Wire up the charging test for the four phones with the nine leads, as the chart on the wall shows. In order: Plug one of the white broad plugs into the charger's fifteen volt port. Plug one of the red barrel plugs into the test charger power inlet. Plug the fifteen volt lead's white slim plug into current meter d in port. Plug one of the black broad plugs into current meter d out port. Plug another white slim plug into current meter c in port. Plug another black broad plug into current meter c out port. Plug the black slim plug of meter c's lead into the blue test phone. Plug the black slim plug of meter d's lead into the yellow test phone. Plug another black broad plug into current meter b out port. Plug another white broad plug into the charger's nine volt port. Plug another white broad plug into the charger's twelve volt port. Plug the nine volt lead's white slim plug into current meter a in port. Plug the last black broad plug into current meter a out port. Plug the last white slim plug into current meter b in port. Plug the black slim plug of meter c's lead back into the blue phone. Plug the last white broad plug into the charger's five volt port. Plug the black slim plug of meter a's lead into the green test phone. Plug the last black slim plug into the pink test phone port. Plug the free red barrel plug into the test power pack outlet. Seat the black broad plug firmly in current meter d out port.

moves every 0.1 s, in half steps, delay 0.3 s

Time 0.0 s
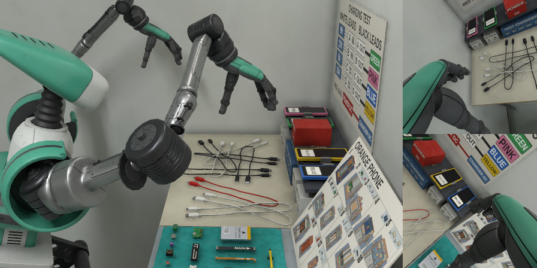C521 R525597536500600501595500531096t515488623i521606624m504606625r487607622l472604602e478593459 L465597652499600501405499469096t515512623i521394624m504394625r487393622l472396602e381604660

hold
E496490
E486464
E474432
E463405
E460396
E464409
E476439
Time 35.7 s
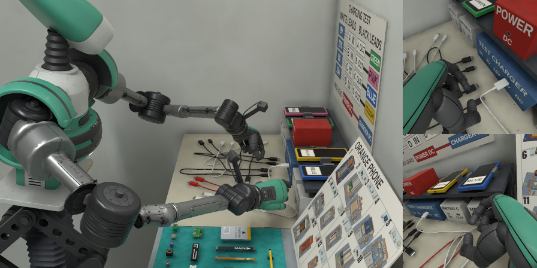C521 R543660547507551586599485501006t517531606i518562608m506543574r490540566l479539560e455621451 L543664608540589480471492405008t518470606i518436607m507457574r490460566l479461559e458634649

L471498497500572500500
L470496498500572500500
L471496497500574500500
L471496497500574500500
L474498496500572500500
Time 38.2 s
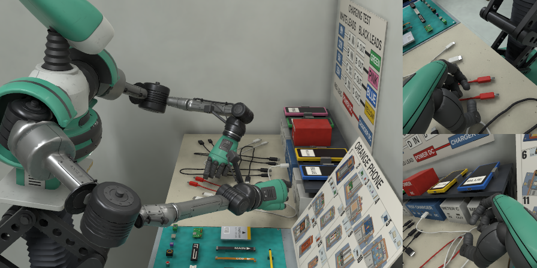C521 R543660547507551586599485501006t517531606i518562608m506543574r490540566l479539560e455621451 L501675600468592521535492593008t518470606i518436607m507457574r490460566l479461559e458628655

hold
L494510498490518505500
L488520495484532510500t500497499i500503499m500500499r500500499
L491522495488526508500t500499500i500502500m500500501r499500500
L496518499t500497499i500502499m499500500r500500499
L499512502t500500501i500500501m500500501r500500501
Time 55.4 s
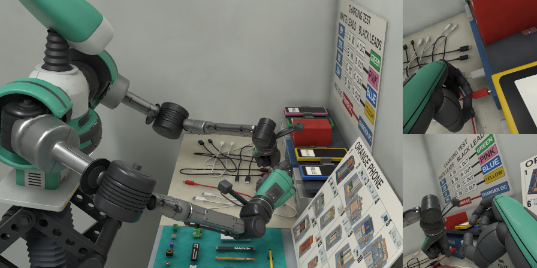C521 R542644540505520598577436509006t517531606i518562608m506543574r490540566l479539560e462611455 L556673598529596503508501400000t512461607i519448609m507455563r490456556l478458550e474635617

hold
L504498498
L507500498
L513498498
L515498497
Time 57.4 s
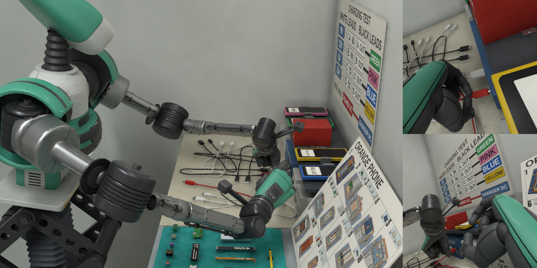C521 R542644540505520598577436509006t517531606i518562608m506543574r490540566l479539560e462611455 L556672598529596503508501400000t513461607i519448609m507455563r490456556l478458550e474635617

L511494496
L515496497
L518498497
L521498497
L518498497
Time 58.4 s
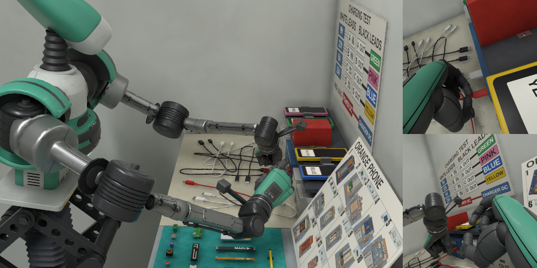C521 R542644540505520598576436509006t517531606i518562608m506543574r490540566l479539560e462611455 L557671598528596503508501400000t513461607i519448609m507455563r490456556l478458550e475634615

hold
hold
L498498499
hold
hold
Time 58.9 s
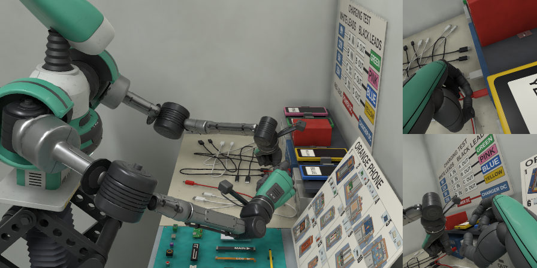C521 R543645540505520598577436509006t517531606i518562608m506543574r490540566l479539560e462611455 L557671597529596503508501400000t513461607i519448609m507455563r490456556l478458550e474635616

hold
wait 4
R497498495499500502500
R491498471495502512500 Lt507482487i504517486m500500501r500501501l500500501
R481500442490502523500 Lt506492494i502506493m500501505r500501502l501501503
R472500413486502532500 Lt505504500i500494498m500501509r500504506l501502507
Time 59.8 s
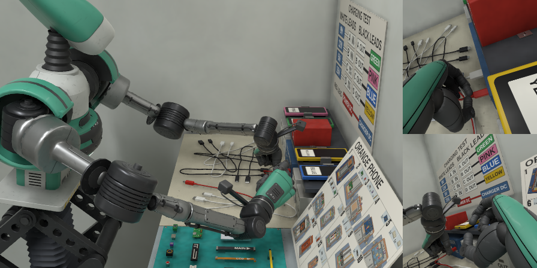C521 R543645540505520598577437509006t517531606i518562608m506543574r490540566l479539560e462611455 L557671597529596503508501400000t513461607i519448609m507455563r490456556l478458550e474635616

R468500399483502538500 L497496500t504507500i499490499m500502508r500502505l501502505
R475498415486502532500 L492488501t503509500i497489500m499500507l500501503
R483500440489502522500 L488474495500502497500t501506500i498493501r500500502l500500502e506482526
R487500454490500518500 L484470497t500502500i499498500r500500502l500500502e525436560
R488500456490498518500 L477474509500500500500i500501500m500500501e525426566
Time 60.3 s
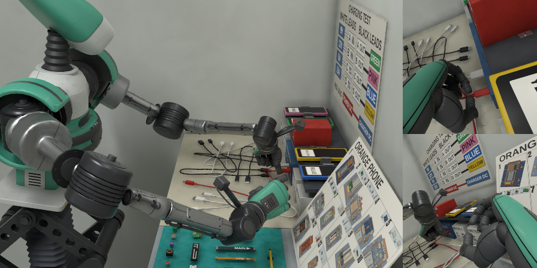C521 R536645521501531595591459513006t517531606i518562608m506543574r490540566l479539560e453601442 L556671597529596503508501400001t517465606i519441607m507457571r490460562l479460556e474635617

R485500450489498519500 L468480512500502503500r500500502l500500502e510450556
R479500426485498527500 L451482495497526503500r500500502e488478566
R473500408481498534500 L436484482499552502500r500500502e470492582
R477496420484498531500 L439490476497568500500l500501500e460494584
R483498443486498522500 L450496473497574500500e459490576
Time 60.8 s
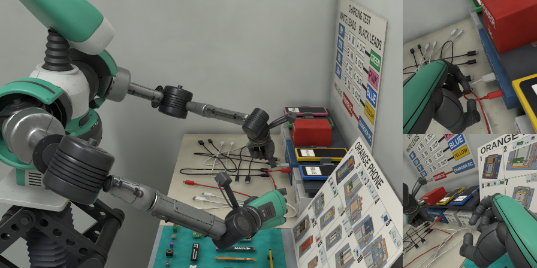C521 R532646507494539592596478516006t517531606i518562608m506543574r490540566l479539560e446591437 L550665597530595502504501400007t518469606i518437608m506456574r490460564l478460559e477623629

R492500472492498512500 L459502471497576500500e457486571
L462502470497576500500e454486566
R501500498 L462500470496576502500e451488561
R500500500 L462498470496576502500
L462496470494576500500
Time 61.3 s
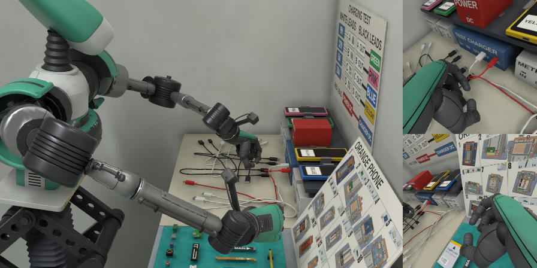C521 R527646492485547587598500517006t517531606i518562608m506543574r490540566l479539560e441582435 L536664590525595482443500418007t518469606i518437608m506456574r490460566l478461559e468621649

L462498470494576500500
L464498469496576502500
L465498467496576502500
L465498467496576502500
L465498467496576502500e494478510
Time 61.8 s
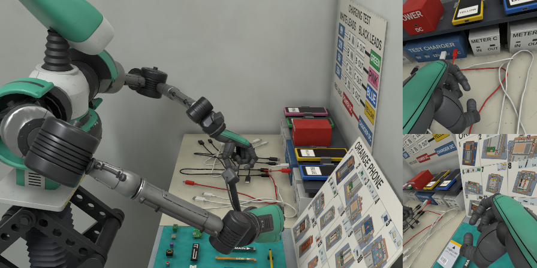C521 R527646492484547587598500518006t517531606i518562608m506543574r490540566l479539560e441582435 L524664581506595468404497473007t518469606i518437608m506456574r490460566l478461559e456616663

L466498466496576502500
L466496466497574503500
L465498464497574503500
L464500462499576502500
L464508462500576503500
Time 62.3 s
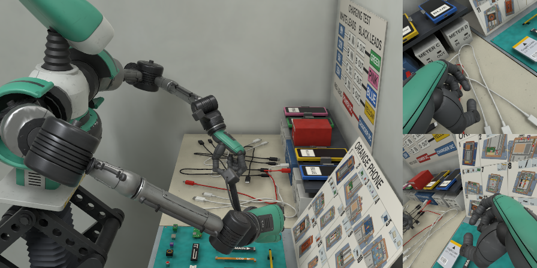C521 R527646492484547587598500518006t517531606i518562608m506543574r490540566l479539560e441582435 L513664572481594471409495542007t518469606i518437608m506456574r490460566l478461559e452612667

L463520460500576503500
L462540462500574503500
L462554465502570504500
L468552470502558504500e537526445
L477538478502542501500
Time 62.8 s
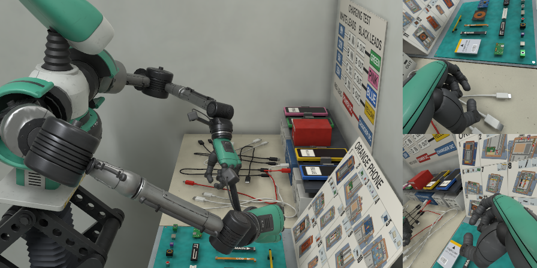C521 R527646492484547587598500518006t517531606i518562608m506543574r490540566l479539560e441582435 L503667563465593491457493590007t518469606i518437608m506456574r490460566l478461559e461616659

L489520491500520500500
L497506497500506500500
hold
hold
L496506499500492497500
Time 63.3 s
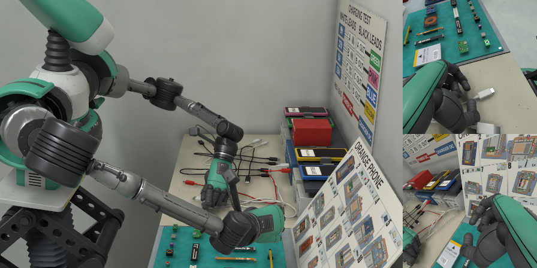C521 R527646492484547587598500518006t517531606i518562608m506543574r490540566l479539560e441582435 L497677558462592506495491599007t518469606i518437608m506456574r490460566l478461559e469622647

L490512497500486497500
L490516497500488500500
L496518499
L500514500
L500508500
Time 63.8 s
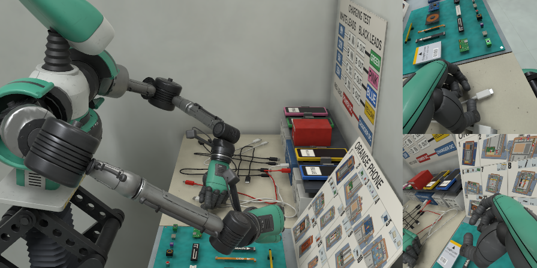C521 R527646492484547587598500518006t517531606i518562608m506543574r490540566l479539560e441582435 L495679557463593504489491599007t518469606i518437608m506456574r490460566l478461559e468622648

hold
hold
L500500500
hold
Lt500497500i500503500
Lt500495500i500505500
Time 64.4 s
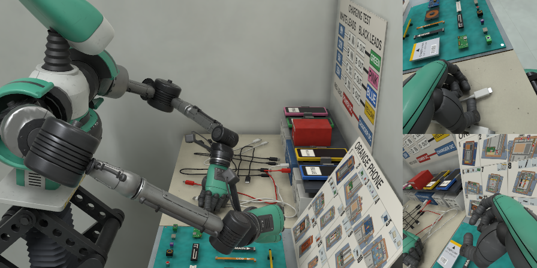C521 R527646492484547587598500518006t517531606i518562608m506543574r490540566l479539560e441582435 L495681557462593504488491599006t518469606i518437608m506456574r490460566l478461559e467623648

hold
Li501505500
Li501505500
Lt500499500i501505500
Lt500498500i500505500
Lt500497500
Lt500497500
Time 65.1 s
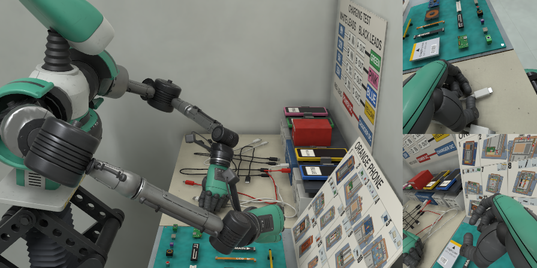C521 R527646492484547587598500518006t517531606i518562608m506543574r490540566l479539560e441582435 L495681557462593504488491599000t518464606i519444608m506456574r490460566l478461559e467624648

Lt501497498i501504498m500500499
Lt501496497i501505497m500500498r500500498l501499499
Lt501494497i502507496m500500497r500500497l501499498
Lt500494497m500500497
Lt500493496i501508495m500500497r500500498l500500498
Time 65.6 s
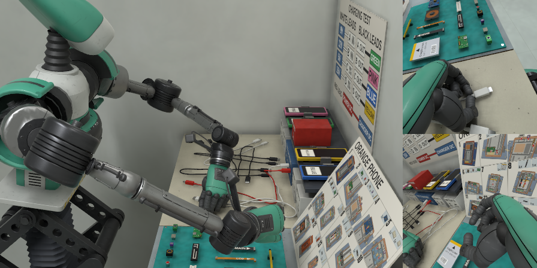C521 R527646492484547587598500518006t517531606i518562608m506543574r490540566l479539560e441582435 L495681557462593504488491599000t517462607i519447609m506457574r490460566l478461559e467623648

Lt501492496r500499498l500500498
R503504503 L500494500t501491495i500509494m500500498
R515524513510506495500 L504466501500492500500
R529546525516512490500 L511436502499480502500
R530556526518514489500 L524438502499456502500t502490494i500511493m500500499r499500499l500499499
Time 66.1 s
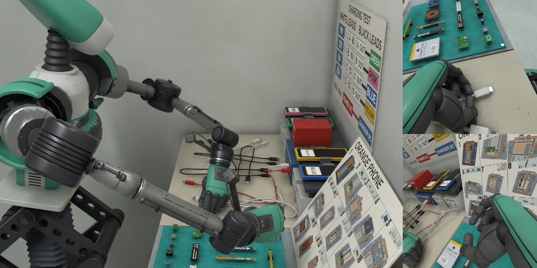C521 R527646492484547587598500518006t517531606i518562608m506543574r490540566l479539560e441582435 L495681557462593504488491599000t517462607i519448608m506456570r490459562l479460557e467624648

R527548523515512489500 L531458503499436502500t501491495i499508495
R517528514509508492500 L536476504497426503500t502490495i500509494m500500499r500500498e477476536
L536488504497426503500l500500499
L536494504497426503500t503489494i502510493m500500499
L534498503497424503500t503488494i502511493
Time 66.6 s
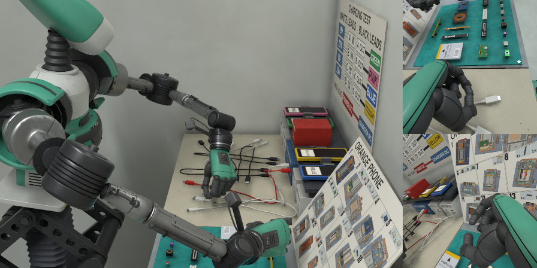C521 R534656497494537593599491510006t517531606i518562608m506543574r490540566l479539560e447594437 L500670557462592492459491591000t517460605i520450607m506456568r490459561l478460555e464619654

R500500500 L534498503497424503500t503488493i502511492m500499499l501500499
L534498500499426502500t503492496i502508495m500500497r500499497l501499498
L533500502499424502500t502497499i501503498m500500497
L533498499497424500500t501500500i500500499m500500497l500499498
L533498499498424499500m500499500r499500500l500500499
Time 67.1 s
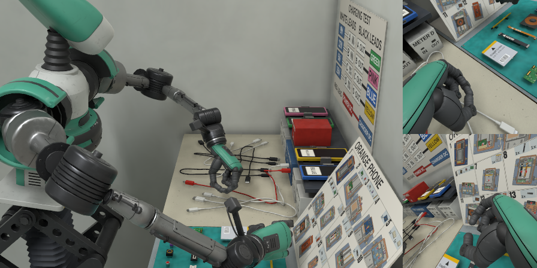C521 R535657498497536593599489508006t517531606i518562608m506543574r490540566l479539560e447596437 L510668557475591467411491544000t516459605i520450608m506456567r490459559l478460554e460617659

L533500499498424499500t501500499i500500499m500500502r499500502l500501501e528532452
L534500497498424499500m500500503l500501502e534530442
L534500497500424500500r500500502l500501502e536532431
L532498496500422500500m500500502l500500502e535530419
L531500495500422500500r500501501e533528412
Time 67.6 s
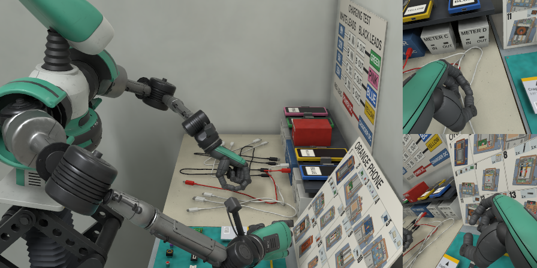C521 R535657498497536593599489508006t517531606i518562608m506543574r490540566l479539560e447596437 L520667557502590456403491477000t517460606i519449608m506456565r490458557l478459552e463624652

L532500493500424500500l501500501e531524405
L535502493500424500500e528518400
L546510492501424498500i500502499e523512393
L556522493501428498500e518504389
L553528493501440498500e514496401
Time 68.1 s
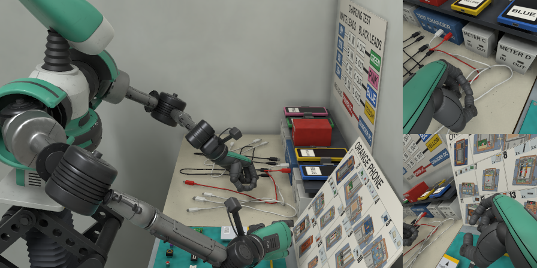C521 R535657498497536593599489508006t517531606i518562608m506543574r490540566l479539560e447596437 L531667556532589466441490420000t517460605i520448607m506456567r490459560l478460555e472632632

L542524494501456498500
L524514497500476500500
hold
Lt501498500
hold
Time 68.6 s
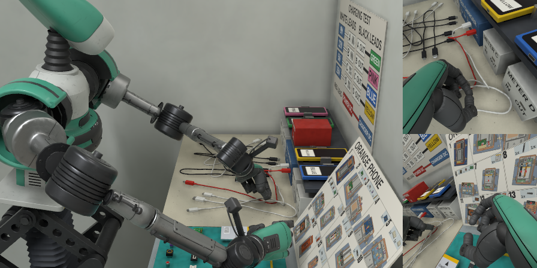C521 R535658498497536593599489508006t517531606i518562608m506543574r490540566l479539560e447596437 L545672556547588489494491401000t517461605i519449607m506456568r490459560l479460555e476632606

hold
Lt500501500i500498500m500500502r500500502l500500501
Lt500506501i499492501m500501504r500501503l500500502
Lt500509502i499489501m500501504r500502504l500500503
Lt500508501m500501504l500500502
Lt500504500i499495500m500500502r500500502l500500502
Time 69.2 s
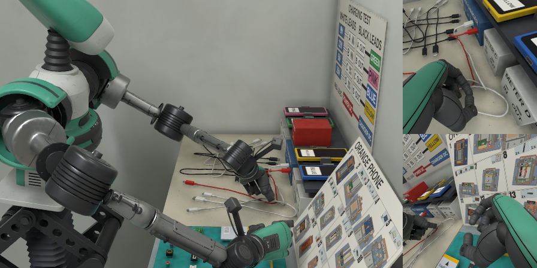C521 R535657498497536593599489508006t517531606i518562608m506543574r490540566l479539560e447596437 L546672555547588491498491400000t517460606i519448607m506456568r490459560l479460555e476632604

Lm500499502r500499502
hold
Ll501501501
Lm500500501
L497496500
L483480501
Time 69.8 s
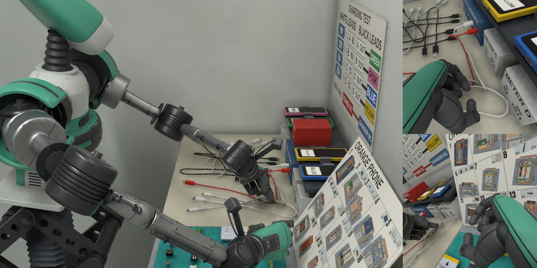C521 R535657498497536593599489508006t517531606i518562608m506543574r490540566l479539560e447596437 L546672555547588491498491400007t517469606i518437608m506456574r490460566l478460559e476632604

L467460498e516472527
L452460504500514500500e527450555
L440472509503536503500e515464578
L441486510503554505500e497484587
L454496508503564505500e488488585
L466500505505570507500e484482584
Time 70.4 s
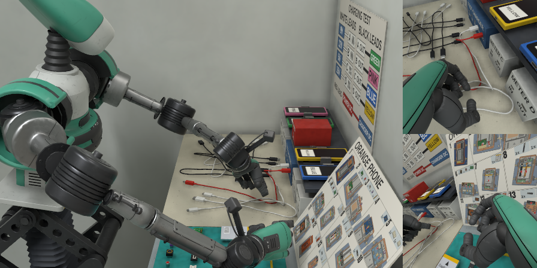C521 R535657497497536593599489508006t517531606i518562608m506543574r490540566l479539560e447596437 L540666555547588489494491401007t517469606i518437608m506457574r490460566l479461559e479627610

L471500504506572505500e481480581
L473498503505572504500e478478581
L472500505503570503500e473476577
L471500504504570501500e470476572
L472498502504572501500e468474565
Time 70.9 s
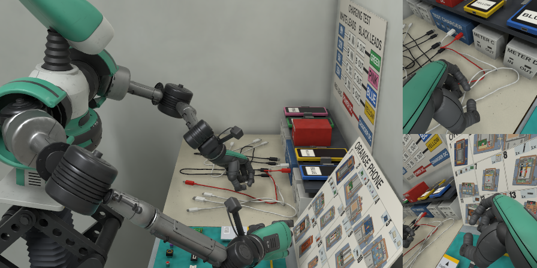C521 R535657498497536593599489508006t517531606i518562608m506543574r490540566l479539560e447596437 L527665557530590470440493420007t517469606i518437608m506457574r490460566l479461559e476622632

L472500502504572501500e468474559
L475498502504570498500e467472554
L473500501504570498500
L473498501504570498500
L472498499504570498500
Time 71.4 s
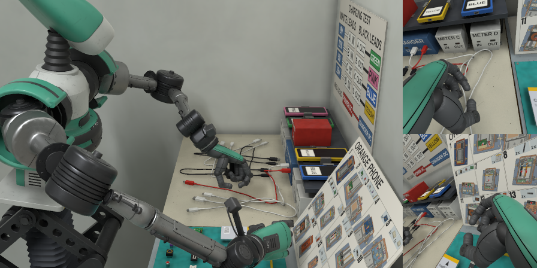C521 R535657498497536593599489508006t517531606i518562608m506543574r490540566l479539560e447596437 L518665557506592462404495473007t517469606i518437608m506457574r490460566l479461559e469616651

L472498499503570497500
L472500499503570497500
L472500499503570497500
L473504498501572496500e507484498
L473514498501572496500e512492492
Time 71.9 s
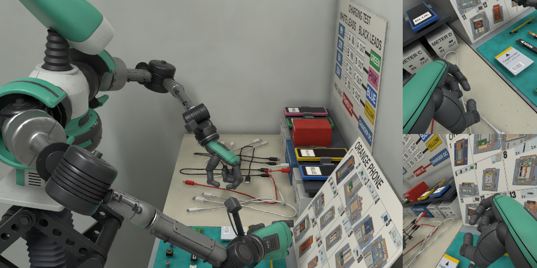C521 R535657498497536593599489508006t517531606i518562608m506543574r490540566l479539560e447596437 L510665557485594470407497537007t517469606i518437608m506457574r490460566l479461559e463609660

L471528497501570496500
L470544498501568496500
L474548499500558497500
L480540499500546497500
L486524498500528497500
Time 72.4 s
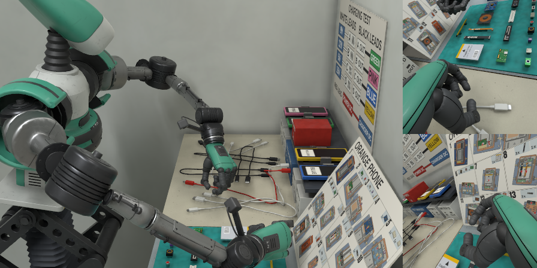C521 R535657498497536593599489508006t517531606i518562608m506543574r490540566l479539560e447596437 L501668557474596486449498586007t517469606i518437608m506457574r490460566l479461559e464607659

L493510499498512499500
hold
hold
L495510496
L491520492
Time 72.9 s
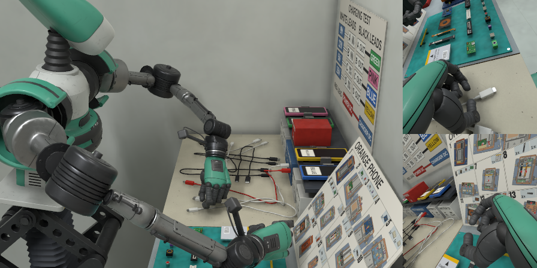C521 R535657498497536593599489508006t517531606i518562608m506543574r490540566l479539560e447596437 L497677557473596495481500598007t517469606i518437608m506457574r490460566l479461559e467613654

L491522495
L496518499
L498516499
L500512500501500498500
hold
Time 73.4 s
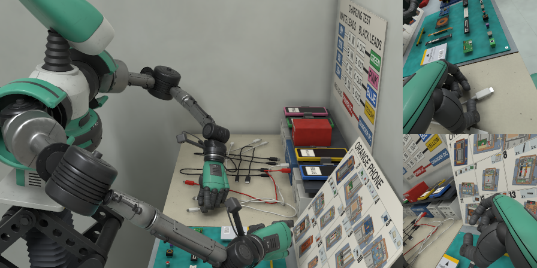C521 R535657498497536593599489508006t517531606i518562608m506543574r490540566l479539560e447596437 L495680556473596495481500598007t517469606i518437608m506457574r490460566l479461559e467614654

hold
Lt500500501
hold
Lt500498501i500503501
Lt500495500i500505500
hold
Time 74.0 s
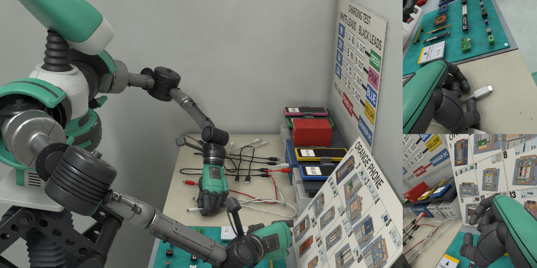C521 R535657498497536593599489508006t517531606i518562608m506543574r490540566l479539560e447596437 L495682556474596495482500598007t518469606i518437608m506457574r490460566l479461559e467615653

Li501505500
Li501504501
Li500504501
Lt499499501i500504501
L499506502t500498500i500504500
Lt500497500
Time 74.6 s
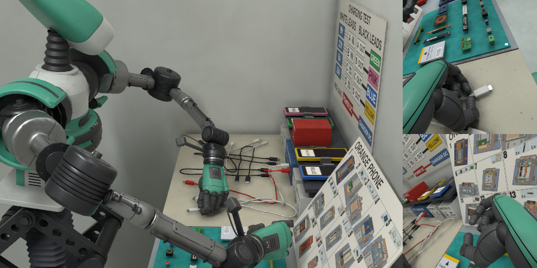C521 R535657498497536593599489508006t517531606i518562608m506543574r490540566l479539560e447596437 L495682556474596495481500598000t518464606i519443607m506457574r490460566l479461559e467615653

Lt500501500i500501500
Lt500497498i501504498m500500499r500500499l500500499
Lm500500498r500500498
Lt500497499m500500497l500500498
Lr500499498
hold
Lt500496498i500505498m500500498r500499498l500500499
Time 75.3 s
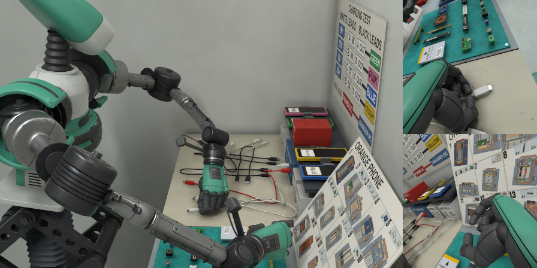C521 R535657498497536593599489508006t517531606i518562608m506543574r490540566l479539560e447596437 L495682556474596495481500598000t518463605i519447607m506457573r490460565l479461559e467615653

hold
L499504502t500495498i501506498l500499499
L496498502t500494497i501506497m500500499r500500499
L493490502
L492482501t501492496i502508496m500500499r500500499l501500499
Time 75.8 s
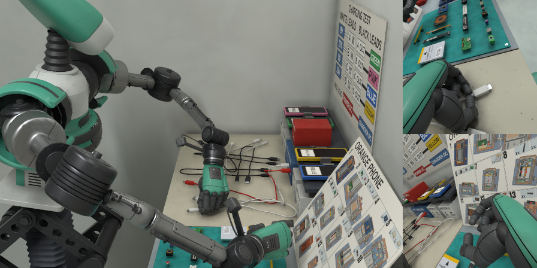C521 R535657498497536593599489508006t517531606i518562608m506543574r490540566l479539560e447596437 L495682556474596495481500598000t518463605i519448607m507456570r490459562l478461557e467615653

L494480500t501491496m500500498r500499498l501500498e499486507
L496488502i502509495m500500497r500500497e500488503
Lt501490495m500500497l500499498
Lm500500497r500499497l500499498
Lm500500497r500499497l500499498
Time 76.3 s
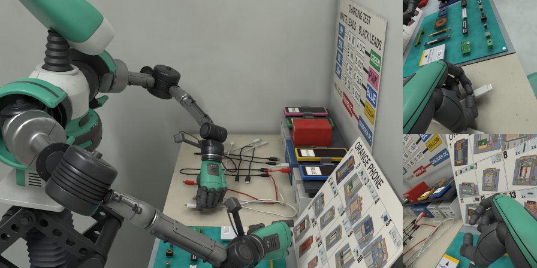C521 R535657498497536593599489508006t517531606i518562608m506543574r490540566l479539560e447596437 L494679556474596496481499598000t518463606i521448608m507456568r490459561l479460555e467614654

L500494500500498500500
L506466500499490502500
L511440499499480502500m500499499r499499499l500500499
L521448503500458500500
L533470505500438500500
